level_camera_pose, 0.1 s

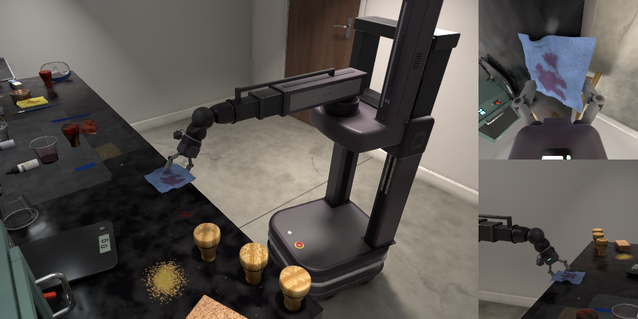R -211 598 887, -47 81 -35, 65 59 49, 66. Camera 1515, 0 53 85, 100 1 0
R447649472453581465565559549066

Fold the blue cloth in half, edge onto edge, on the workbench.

R447648472
